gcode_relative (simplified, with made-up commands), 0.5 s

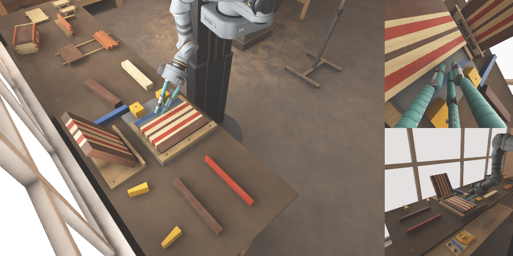R 195 -454 46, 29 -66 -70, 27 -64 72, 21. Base. Camera 916 -710 863, -54 32 -78, 51 86 0

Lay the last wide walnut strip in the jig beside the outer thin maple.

G91 G1 X-1.2 Y-0.8 Z20.9 A0.0 B0.0 C-0.2 S21.2
